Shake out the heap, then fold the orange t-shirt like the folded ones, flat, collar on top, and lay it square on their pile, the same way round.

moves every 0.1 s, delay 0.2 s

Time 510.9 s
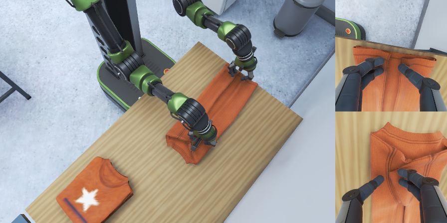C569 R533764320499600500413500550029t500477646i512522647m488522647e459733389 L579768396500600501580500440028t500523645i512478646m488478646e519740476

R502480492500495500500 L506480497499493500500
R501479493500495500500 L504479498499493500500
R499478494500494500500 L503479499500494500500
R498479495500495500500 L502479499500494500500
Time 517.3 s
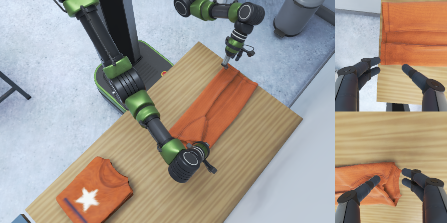C569 R525754300506600506433509426044t500469646i512530647m488530647e462709356 L567753405508599494433501426044t500531646i512470646m488470646e520739475

R509499512 B500489500
R510499513 B500488500
R510499513 B500487500
R510499513 B500487500
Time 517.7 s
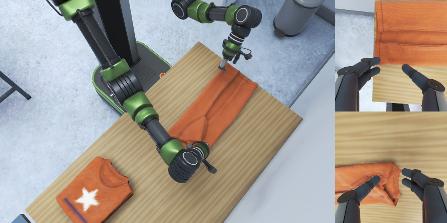C569 R525754300506600506433509426044t500469646i512530647m488530647e460710354 L564753402508599494433501426044t500531646i512470646m488470646e517739471

R511499513 B500487500
R512499514 B500486500
R512499515 B500486500
R512499515 B500485501
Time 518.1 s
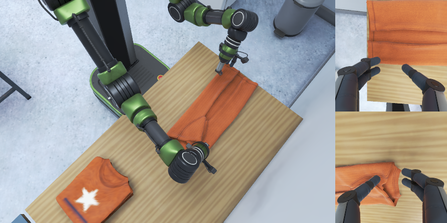C569 R525754300506600506433509426044t500469646i512530647m488530647e458711352 L560753397508599494433501426044t500531646i512470646m488470646e513739467

R512499516 B500485500
R513499517 B500484500
R513499516 B500484500
R513499516 B500484500
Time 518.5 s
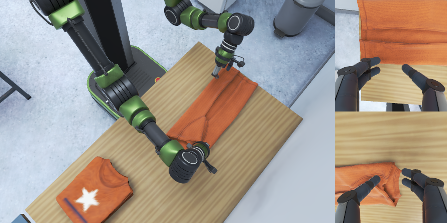C569 R525753300506600506433509426044t500469646i512530647m488530647e455712350 L556753393508599494433501426044t500531646i512470646m488470646e509739463

R513499517 B500484500
R514499517 B500483500
R514499517 B500483500
R514499517 B500483500
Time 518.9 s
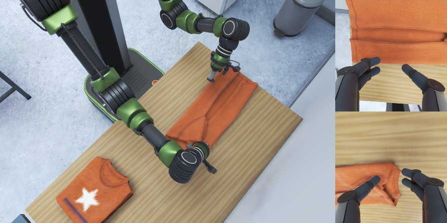C569 R525754300506600506433509426044t500469646i512530647m488530647e453713347 L551753387508599494433501426044t500531646i512470646m488470646e504739457

R514499518 B500483501
R515499518 B500483501
R515499518 B500482500
R514499518 B500482500
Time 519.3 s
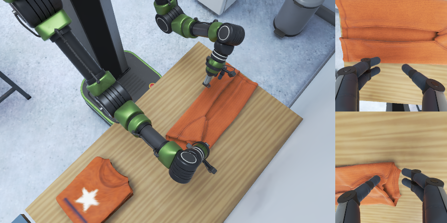C569 R525754300506600506433509426044t500469646i512530647m488530647e450714345 L546753382508599494433501426044t500531646i512470646m488470646e499739452

R514499518 B500482500
R514499518 B500483500
R515499518 B500483500
R515499518 B500482500
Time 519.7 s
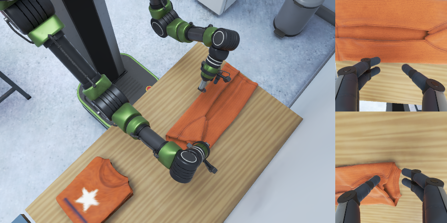C569 R525753300506600506433509426044t500469646i512530647m488530647e447714342 L541753376508599494433501426044t500531646i512470646m488470646e494739446

R515499518 B500482500
R514499517 B500483500
R514499517 B500483500
R514499518 B500483500
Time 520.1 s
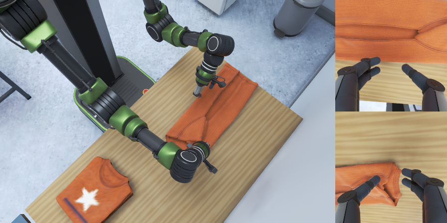C569 R525753300506600506433509426044t500469646i512530647m488530647e444714338 L536753371508599494433501426044t500531646i512470646m488470646e489739441

R514499518 B500483500
R513499517 B500483500
R513499517 B500483500
R513499516 B500484500
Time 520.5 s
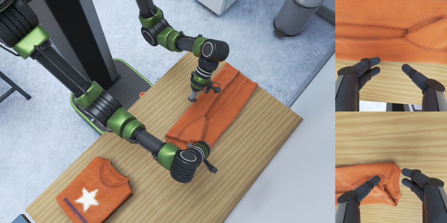C569 R525754300506600506433509426044t500469646i512530647m488530647e442714335 L531753365508599494433501426044t500531646i512470646m488470646e484739435

R513499516 B500485500
R513499516 B500485501
R513499516 B500485501
R512499515 B500485500
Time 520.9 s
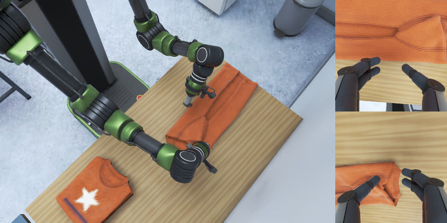C569 R525754300506600506433509426044t500469646i512530647m488530647e440713332 L526753360508599494433501426044t500531646i512470646m488470646e480739430

R511499514 B500486500
R511499514 B500486500
R510499514 B500487500
R510499514 B500487500
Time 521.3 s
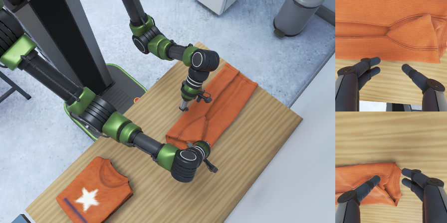C569 R526753301506600506433509426044t500469646i512530647m488530647e438712330 L522753356508599494433501426044t500531646i512470646m488470646e475739425

R510499513 B500488500
R509499512 B500488500
R509499511 B500489500
R508499511 B500490500
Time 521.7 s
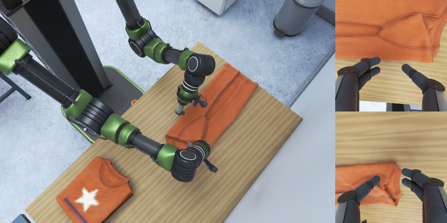C569 R526753301506600506433509426044t500469646i512530647m488530647e436711327 L518753351508599494433501426044t500531646i512470646m488470646e472739421

R508499510 B500490500
R507499510 B500491500
R506499509 B500492500
R506499509 B500492500
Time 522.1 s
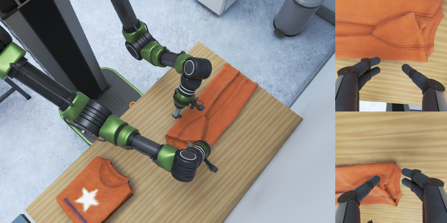C569 R526753301506600506433509426044t500469646i512530647m488530647e435710325 L515753348508599494433501426044t500531646i512470646m488470646e468739418

R506499508 B500492500
R505499507 B500493500
R504499506 B500494500
R504499506 B500495500
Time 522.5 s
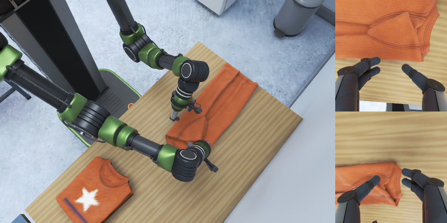C569 R526754301506600506433509426044t500469646i512530647m488530647e434709324 L513753345508599494433501426044t500531646i512470646m488470646e466739415

R503499505 B500496500
R502499505 B500497500
R502499504 B500497500
R501499503
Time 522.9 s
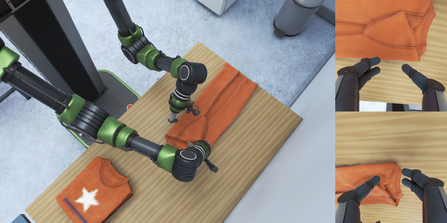C569 R526753301506600506433509426044t500469646i512530647m488530647e433708323 L511753344508599494433501426044t500531646i512470646m488470646e465739413

R500499502 B500498500
hold
hold
R499499501
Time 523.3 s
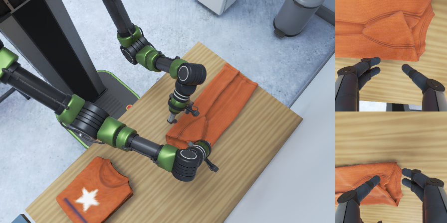C569 R526753301506600506433509426044t500469646i512530647m488530647e433707323 L510753343508599494433501426044t500531646i512470646m488470646e464739413

hold
hold
hold
Rt500501500i500499500m500499500 Lt500499500
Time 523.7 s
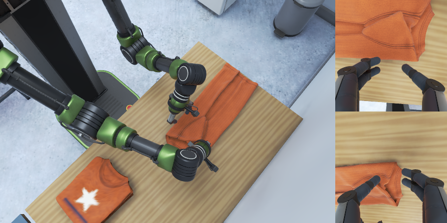C569 R526753301506600506433509426044t500469646i512530647m488530647e433707323 L510753343508599494433501426044t500531646i512470646m488470646e464739413

R498500500500498500500t500503499i500497499m500497499 L496499496t500497499i500502500m500501500
R498501500500496500500t500509498i500494499m500494499 L493500491500501499500t500490498i500507499m500507499
R497502499500493499500t500503499i500497499m500498499 L488501484501503499500t500497500i500502500m500502500
R496504499500491499500t500499501i500501501m500501501 L485503479501504499500t500491498i500508499m500508499
R496506498499490499500i500502501m500502501 L483506476502504499500t500504501i500498501m500498501
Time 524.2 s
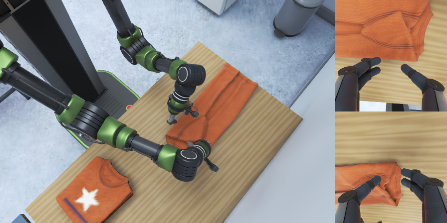C569 R526754301506600506435509425038t500472645i512527646m488527646e433707322 L510753342508599494433501426039t500527645i512472646m488472646e464739412

R496509498499489499500 L482508475502504498500
R496512498499489499500t500499500 L483512476502505498500
R496515499499489500500 L484515478501505498500
R496519500499490500500 L486519481501505498500
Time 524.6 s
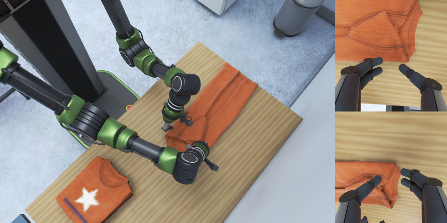C569 R525756301506600506443509418039t500471646i512528647m488528647e434706321 L505755334509599495430503429036t500526645i512474647m488474646e463738408

R496522500500491500500 L489523484502505499500
R496524500500493499500 L492526489502504499500
R497524500500494499500 L495528492502503500500
R497522501 L496525496502502500500
